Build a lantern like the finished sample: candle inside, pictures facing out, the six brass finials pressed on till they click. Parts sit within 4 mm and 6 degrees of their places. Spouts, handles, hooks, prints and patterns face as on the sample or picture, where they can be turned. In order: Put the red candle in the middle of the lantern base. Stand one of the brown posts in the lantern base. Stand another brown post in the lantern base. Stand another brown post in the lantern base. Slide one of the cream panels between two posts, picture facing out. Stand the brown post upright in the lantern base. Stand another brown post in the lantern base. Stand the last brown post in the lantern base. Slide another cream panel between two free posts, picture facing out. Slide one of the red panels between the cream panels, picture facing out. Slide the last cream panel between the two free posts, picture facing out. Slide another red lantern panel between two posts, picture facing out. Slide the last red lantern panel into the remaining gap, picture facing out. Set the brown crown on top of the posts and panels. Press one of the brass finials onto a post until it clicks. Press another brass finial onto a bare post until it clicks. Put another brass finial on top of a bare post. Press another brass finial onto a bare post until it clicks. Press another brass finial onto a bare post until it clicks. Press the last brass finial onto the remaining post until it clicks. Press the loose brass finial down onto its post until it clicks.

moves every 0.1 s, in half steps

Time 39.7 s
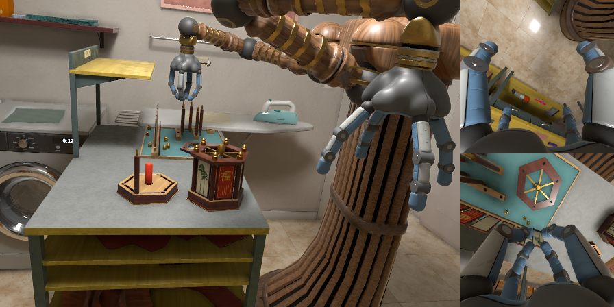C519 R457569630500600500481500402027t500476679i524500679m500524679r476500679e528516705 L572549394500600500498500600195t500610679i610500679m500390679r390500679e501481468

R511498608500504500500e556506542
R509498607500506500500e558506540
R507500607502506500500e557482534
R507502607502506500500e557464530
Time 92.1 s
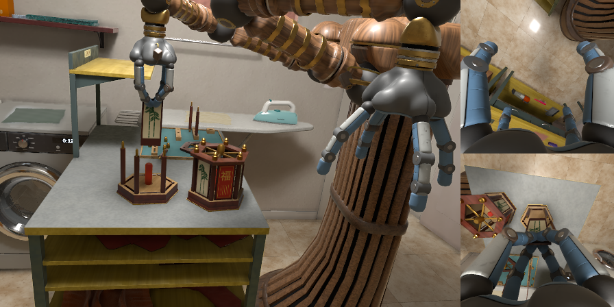C519 R447552504500600500412500548005t500487676i512498676m499512676r488501676e492495598 L572549394500600500498500600195t500610679i610500679m500390679r390500679e501481468

R502522502502504498500t499524483
R502542502502504498500t498523483
R502558502502504500500t498523483i472514479r532484475
R504568502t498524483e493534493
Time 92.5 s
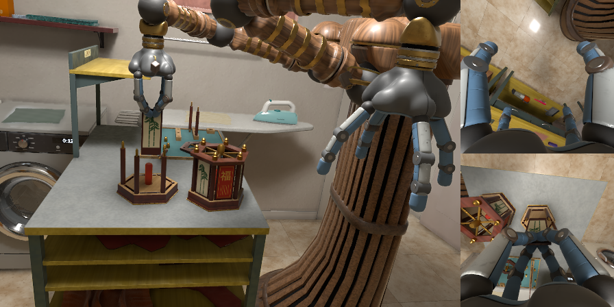C519 R447559504501600502414500551005t500487676i512498676m499512676r488501676e491500597 L572549394500600500498500600195t500610679i610500679m500390679r390500679e501481468

R504570502500500500500t498524483e494534497
R504572502t498524483e494538497
R502572502t498524483m508468476
R502568504t498524483i472515479r532483475
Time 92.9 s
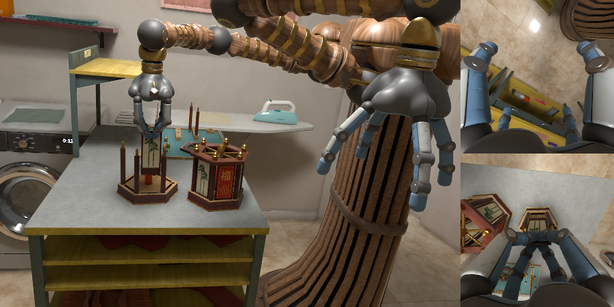C519 R447578504501600503414499551005t500487676i512498676m499512676r488501676e489508598 L572549394500600500498500600195t500610679i610500679m500390679r390500679e501482468

R504562504t498524482
R504546502t498524482r532483474
R502528502t498524482
R504512502t498524482r532482474e501504492
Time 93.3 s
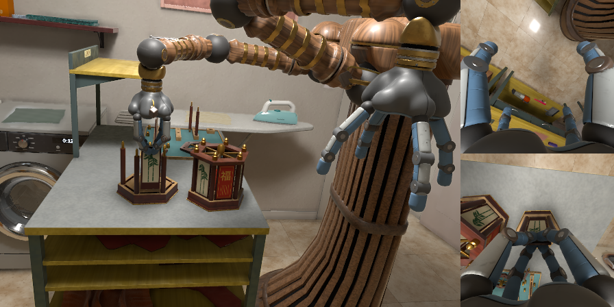C519 R447589504501600503414499551005t500487676i512498676m499512676r488501676e488514598 L572549394500600500498500600195t500610679i610500679m500390679r390500679e501482468

Rt498524482i472516478
Rt498524482
R502498502t498524482
Rt498524482
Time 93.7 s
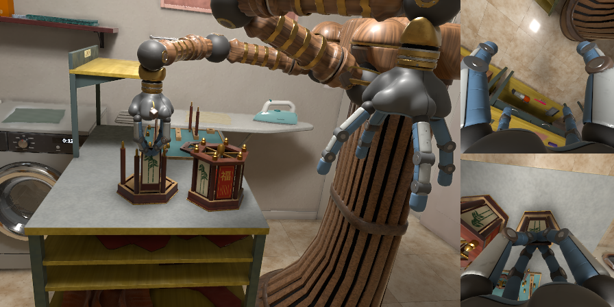C519 R447589504501600503414499551005t500487676i512499676m499512676r488501676e489513598 L572549394500600500498500600195t500610679i610500679m500390679r390500679e501482468

Rt498524482m509468475r532481474
R502500504t498524482
R502506504t498524482i472517479
R502510504500498500500t498524482
R502512504t498524482
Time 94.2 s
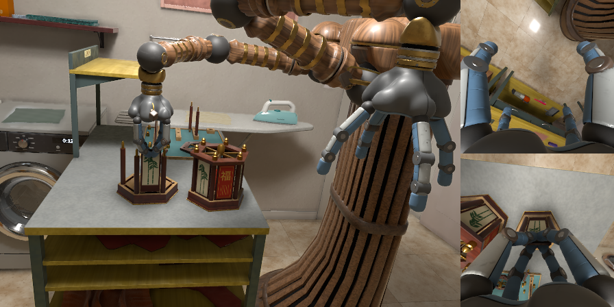C519 R447591504501600503414500550005t500487676i512499676m499512676r488501676e488515599 L572549394500600500498500600195t500610679i610500679m500390679r390500679e501482468

R502516504t498524482
R502520502t498524482
R502520502t498524482i472518479
R504518502t498524482m510468476
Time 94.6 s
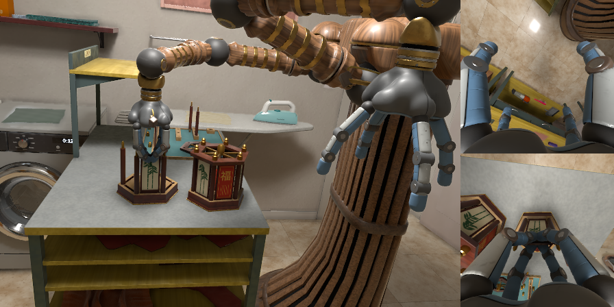C519 R447595504501600503414499550005t500487676i512499676m499512676r488501676e488517598 L572549394500600500498500600195t500610679i610500679m500390679r390500679e501482468

R504514502t498524482
Rt498524482
Rt498524482
Rt498524482m510468475
Rt497524482i473519479
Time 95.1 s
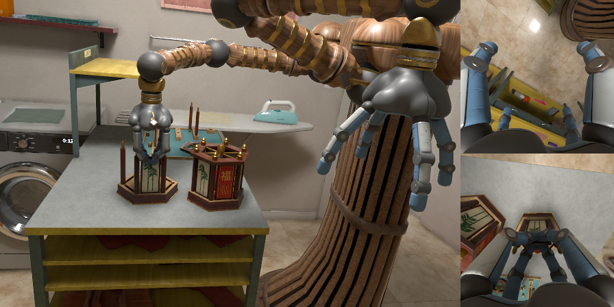C519 R447597504501600503414499550005t500487676i512499676m499512676r488501676e488518598 L572549394500600500498500600195t500610679i610500679m500390679r390500679e501482468

Rt499513491i484509490m504483489r518490488
R502500502t500499500i499500500m500499500r501500500
R502498502i501500500m500501500r499500500
Rt500499500i502501500m501501500r499500500
Rt500499499i502501499m501502499r499499499
Rt500498499i503501499m501502499r498499499
R502490504t500490500i512502501m502511500r490498500
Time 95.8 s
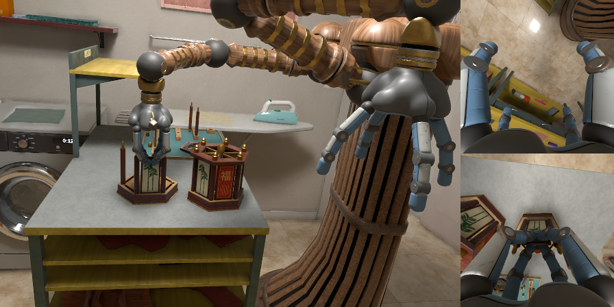C519 R447597504501600503414500550012t500484676i515498676m498515677r484502677e488518598 L572549394500600500498500600195t500610679i610500679m500390679r390500679e501482468

R502474504t500483502i519503502m502518501r483498501
R502454502t500486502i515502502m501514502r485499502e503476492
R504434502t500494502i508501502r492500502e503462488
R504434504
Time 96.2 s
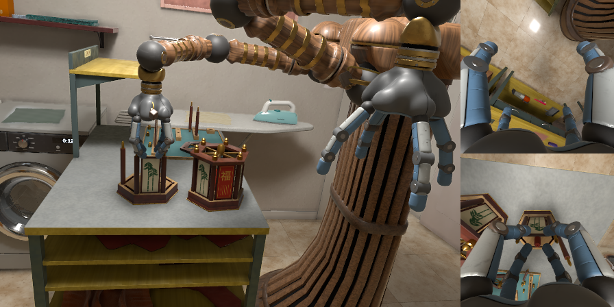C519 R447587504501600503414499550042t500468678i531500678m500530678r469500678e489512599 L572549394500600500498500600195t500610679i610500679m500390679r390500679e501481468

R503452510500502500500i500500501
R501476532500504500500
R498496560498506500500
R495512584496508500500e492506582
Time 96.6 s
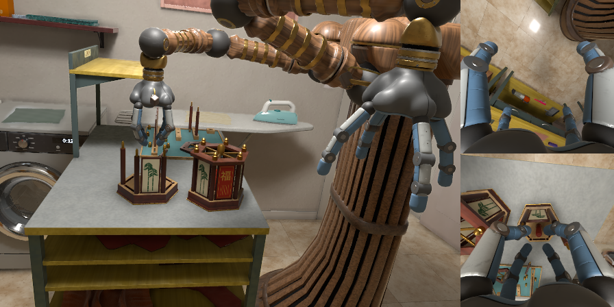C519 R447581509500600502415499552042t500469679i531500679m500531678r469500679e488510607 L572549394500600500498500600195t500610679i610500679m500390679r390500679e501481468

R494526598496510500500e495508592
R495534604496510500500
R495540604496508500500
R494540600496510500500e509524593
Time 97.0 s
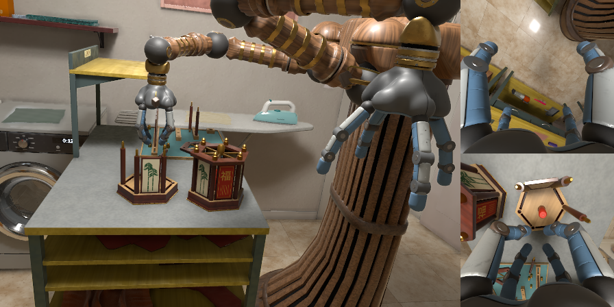C519 R445589533500600499419501559042t500469679i531500679m500531678r469500679e487513630 L572549394500600500498500600195t500610679i610500679m500390679r390500679e501482468

R494542600496510500500e513522590
R496542602496508500500e515528586
R496542602496508500500e521528587
R494542602496510500500e524526581
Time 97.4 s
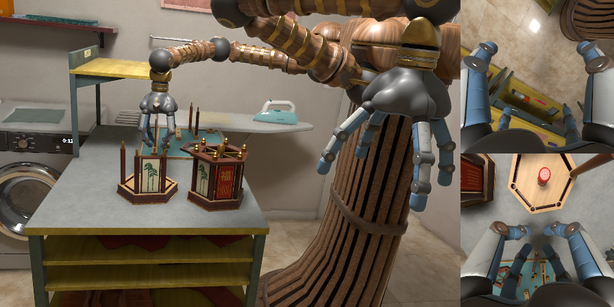C519 R443599556499600495423503564042t500469679i531500679m500531678r469500679e491517651 L572549394500600500498500600195t500610679i610500679m500390679r390500679e501482467

R494542602496510498500e528530579
R494540602496508500500e529528573
R496544600496508500500e535530574
R496540596498510500500e532528562
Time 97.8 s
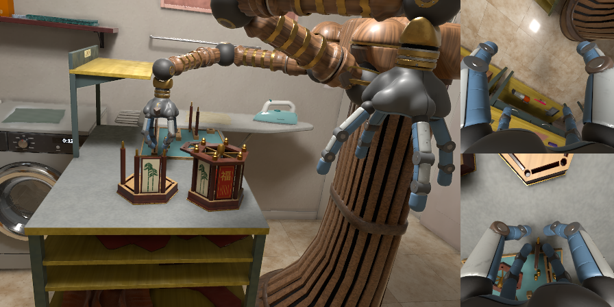C519 R441609578500600492428505569042t500469679i531500679m500531678r469500679e499523670 L572549394500600500498500600195t500610679i610500679m500390679r390500679e501482467

R495538590498508500500e533530556
R497532568498506500500e526524541
R500530540498504500500e514522520
R500522516e504512504
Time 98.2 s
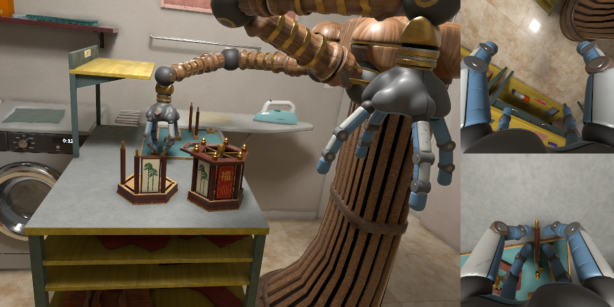C519 R440616593500599490432507573042t500469679i531500679m500531678r469500679e505528680 L572549394500600500498500600195t500610679i610500679m500390679r390500679e501481467

Re498504498
R502498500
hold
hold
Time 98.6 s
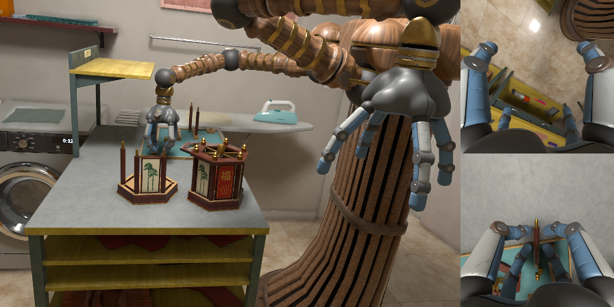C519 R440618593499600490432507573042t500469679i531500679m500531678r469500679e505528680 L572549394500600500498500600195t500610679i610500679m500390679r390500679e501482468

R504508500
R504518500
R504522502
R502522502500502500500
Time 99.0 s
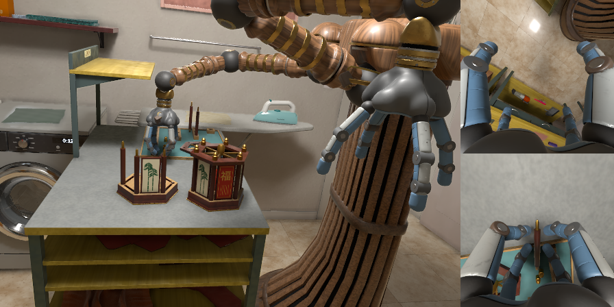C519 R440621593500600490432507573042t500469679i531500679m500531678r469500679e505531680 L572549394500600500498500600195t500610679i610500679m500390679r390500679e501482468

R502522502
R502520500500500500500
R502510500
hold
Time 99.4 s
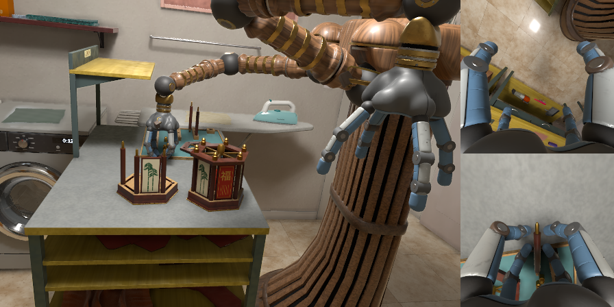C519 R440625593500600490432507573042t500469679i531500679m500531678r469500679e505533680 L572549394500600500498500600195t500610679i610500679m500390679r390500679e501482467

R502498502
hold
Rt500503500i497500500m500499501r502500500
Rt500505500i495500500m500496501r505500500
Rt500505500i495500500
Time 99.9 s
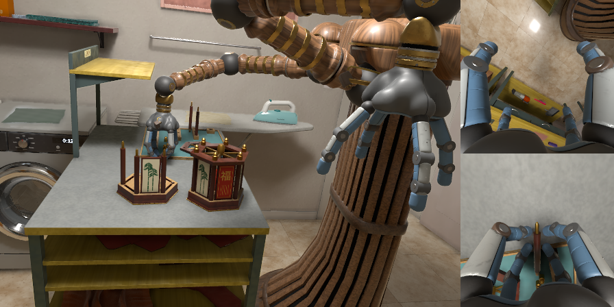C519 R440625593500600490432507573039t500472679i529500679m500530679r471500679e505533680 L572549394500600500498500600195t500610679i610500679m500390679r390500679e501482467

Rt500505500i495500500m500494500r505500500
Rt500505500i495500500m500494500r505500500
Rt500505500i494500500m500494500r505500500
Rt500505500i494500500m500494500r505500500
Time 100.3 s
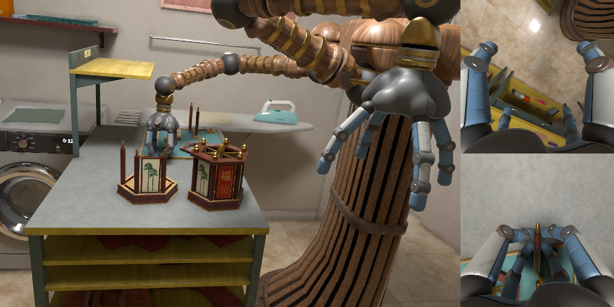C519 R440625593500600490432507573026t500478679i523501680m500524680r477500679e505533680 L572549394500600500498500600195t500610679i610500679m500390679r390500679e501482467

Rt500500499i499500499m500498499r502500499
Rt500503498i494499497m500494497r505500498
Rt500507496i490499494m500490494r509500495
Rt500509495i487499493m499487493r512501493
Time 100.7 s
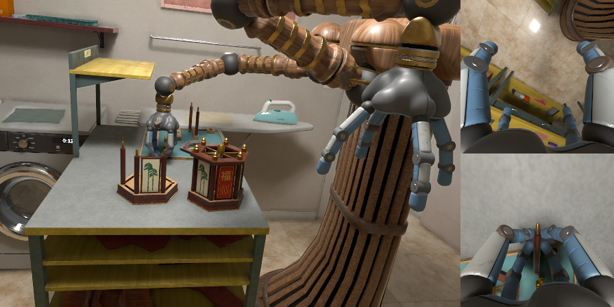C519 R440625593500600490432507573021t500479678i521502679m501521678r479499678e505533680 L572549394500600500498500600195t500610679i610500679m500390679r390500679e501482467

Rt500508496i488498494m498489494r511501494
Rr509503495
Ri492494496m496492496
Ri492493496m495493497
hold
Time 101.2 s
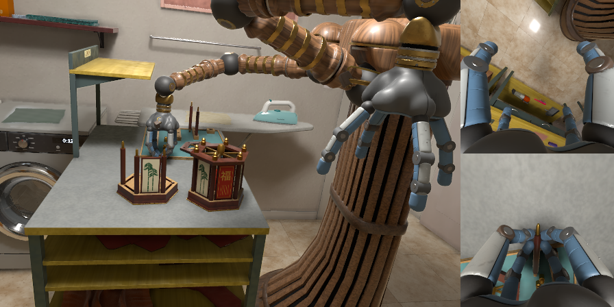C519 R440625593500600490432507573019t500480678i519503677m502519677r480498677e505533680 L572549394500600500498500600195t500610679i610500679m500390679r390500679e501482467

Ri492492496r509505496
hold
hold
R502488500i492491496m494493496r509505495
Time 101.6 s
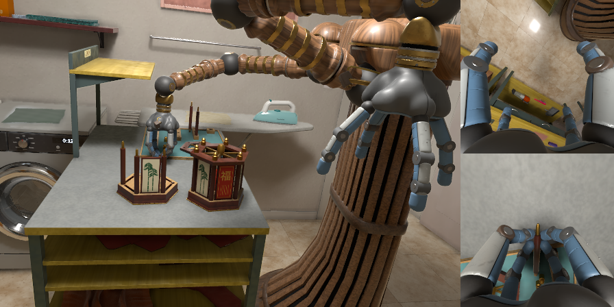C519 R440625593500600490432507573019t500480678i519503677m502519678r480498678e505533680 L572549394500600500498500600195t500610679i610500679m500390679r390500679e501482467

R502478500
R504470502
R504468502e498482498
R502470500m492493496r509507495e496482496
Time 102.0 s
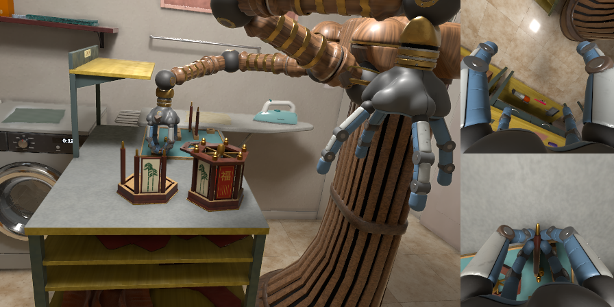C519 R440620593500600490432507573019t500480678i519502678m502519677r480498677e505530680 L572549394500600500498500600195t500610679i610500679m500390679r390500679e501481467

R502476500e495490493
R502488500e496496496
hold
hold
hold
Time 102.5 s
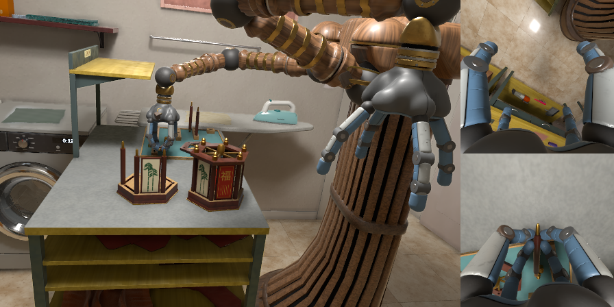C519 R440617593500600490432507573020t500480678i519502678m502519677r480499677e505528680 L572549394500600500498500600195t500610679i610500679m500390679r390500679e501482467

R504484502
R504468502
R502458500
R502454498
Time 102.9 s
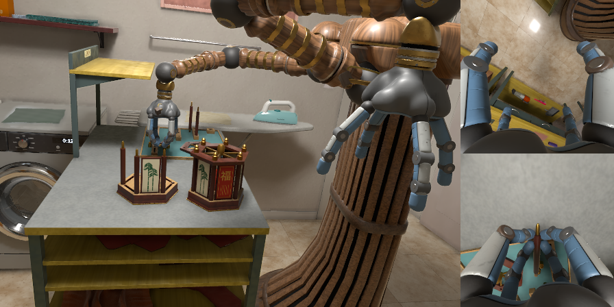C519 R440611593500600490432507573020t500480678i519502678m502519677r480499677e505525681 L572549394500600500498500600195t500610679i610500679m500390679r390500679e501482467

R503456494496500500500
R503466488490500501500t501508496r509508495e502490504
R506472479482500502500e509508513
R507476469472500501500e518534522
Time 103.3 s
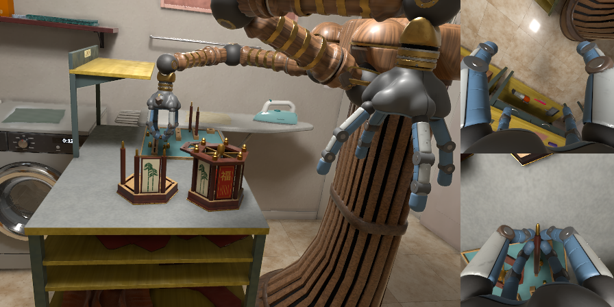C519 R441603590499598483432512572020t500480678i519503678m502519677r480499677e507524683 L572549394500600500498500600195t500610679i610500679m500390679r390500679e501482468

R508478463466500503500
R510482463463500504500
R510486461462500502500
R508484461462500502500
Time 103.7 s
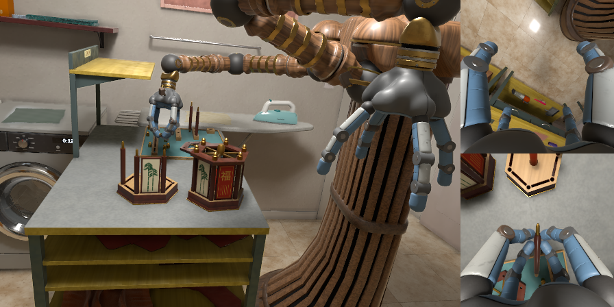C519 R442599580497590457432530566020t500480678i519503678m502520677r480499677e513536689 L572549394500600500498500600195t500610679i610500679m500390679r390500679e501481467

R508488461461500504500e527572515
R510488461461500504500e527574511
R510488461462500502500e528582503
R508486461462500502500e528582497
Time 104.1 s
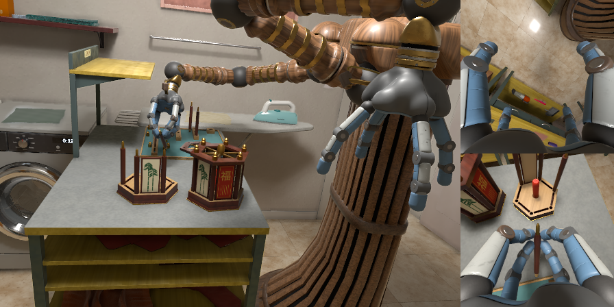C519 R444595570496574433431546555020t500480678i519503678m502520677r480499677e519552692 L572549394500600500498500600195t500610679i610500679m500390679r390500679e501482467

R510490461461500504500
R508490461461500504500
R508492461462500502500
R508492461462500502500
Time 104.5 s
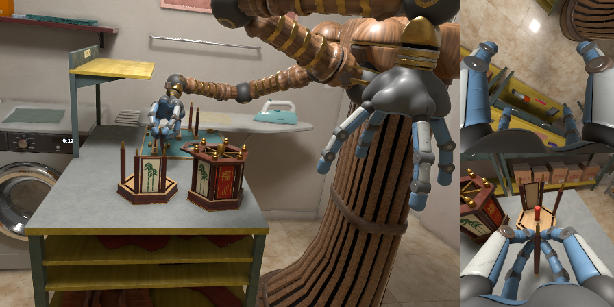C519 R445593560495551414430559540020t500480678i519503678m502520677r480499677e526571689 L572549394500600500498500600195t500610679i610500679m500390679r390500679e501482467

R510492459461500504500e532588463
R510492459463500504500
R508490459464502502500
R508492459462502502500
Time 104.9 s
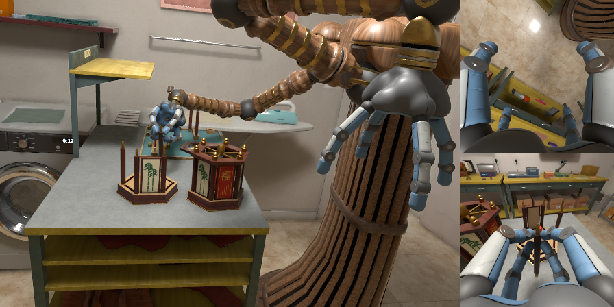C519 R447590550494525403429566522020t500480678i519503678m502520678r480499677e534590680 L572549394500600500498500600195t500610679i610500679m500390679r390500679e501482467

R508496463466500503500
R509500469472500503500
R506510479480500502500
R505516488488500501500t501508495
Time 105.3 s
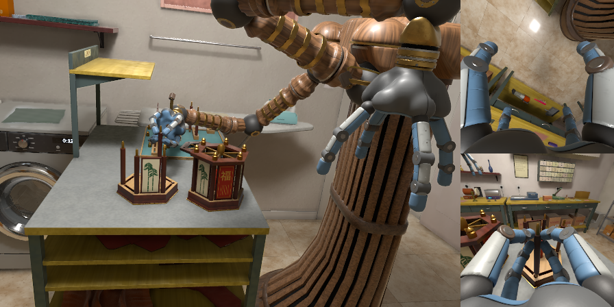C519 R448590543494504400427568507020t500480678i519503678m502520678r480499677e540604668 L572549394500600500498500600195t500610679i610500679m500390679r390500679e501482468

R502510496
R502502500
hold
hold
hold
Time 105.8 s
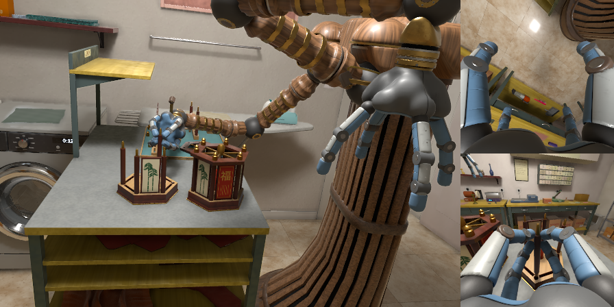C519 R448591542493502400427569506020t500481677i520503678m502520678r480499677e541606666 L572549394500600500498500600195t500610679i610500679m500390679r390500679e501482468

hold
hold
R502498504
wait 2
Rt501508496i491491495m492491496r508507496
hold
R504500502
R504506502
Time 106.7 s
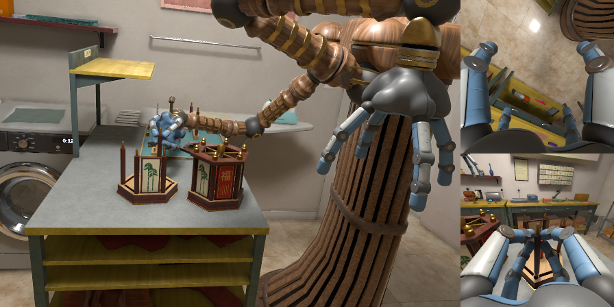C519 R448591543493502400427569506020t500480677i520503678m502520678r480499677e541606667 L572549394500600500498500600195t500610679i610500679m500390679r390500679e501482468

R504512504
R504516502e500500498
R502516502
R502516502
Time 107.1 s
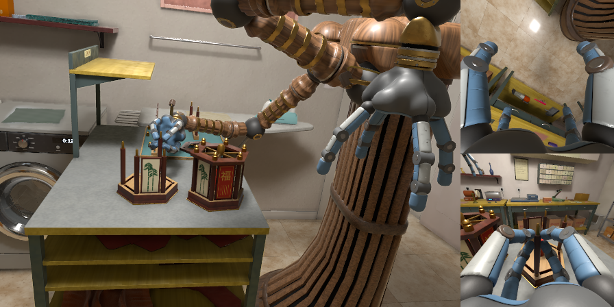C519 R448595543493501400427569506020t500480678i520502678m502520678r480499677e542607666 L572549394500600500498500600195t500610679i610500679m500390679r390500679e501482467

R502520502500500498500
R502522500
R502520500t501508496
R504518502
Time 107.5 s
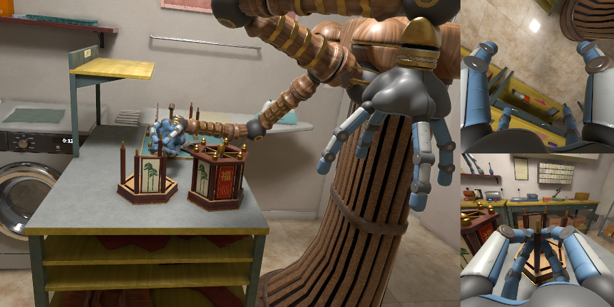C519 R448598543493501400428569506020t500480678i521501678m502519678r481499677e543608665 L572549394500600500498500600195t500610679i610500679m500390679r390500679e501482468

R504514502
R502508502
hold
Rt501508496i489493494
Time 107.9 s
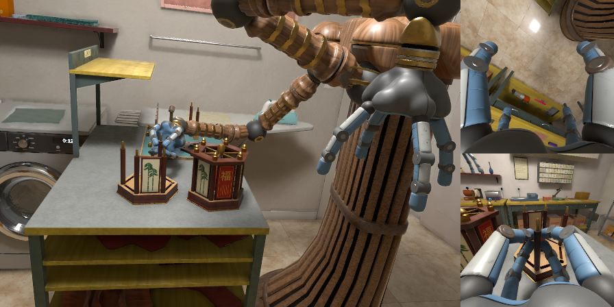C519 R448600543493501400428569506020t500480678i521501678m502520678r481499677e544609664 L572549394500600500498500600195t500610679i610500679m500390679r390500679e501482468

Rt501508496
Rt501504498i494496497m496496498r504504498
R502498500t500499500i500500501m500499500r501500500
Ri501500500m500501500r499500500
Rt500498500i502499500m499502500r498500500
Rt500498500i502499499m499503500r497501500
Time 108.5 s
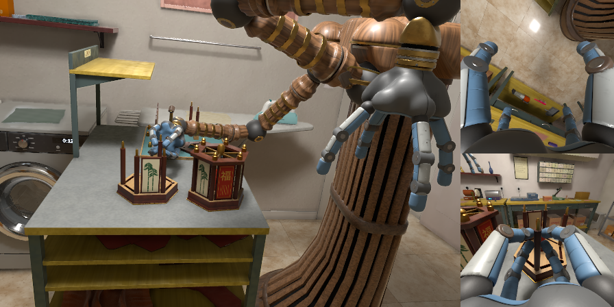C519 R448600543493502400428569506023t500478678i523502679m503521678r479498677e544609664 L572549394500600500498500600195t500610679i610500679m500390679r390500679e501482468

R504496502t500497500i503499500m499503500r497501500
Rt500492500i508499500m498509500r491502501
hold
R501498508i505499500
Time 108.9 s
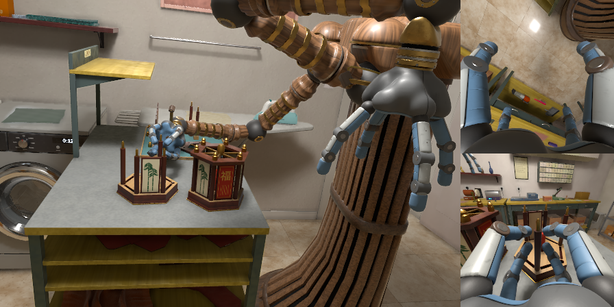C519 R448600543494502400428569506039t500470678i530501679m501529678r471500678e544609665 L572549394500600500498500600195t500610679i610500679m500390679r390500679e501482467

R502496520t500498501m499503501
R505492533
R506490541e508496519
R506492539e506494519
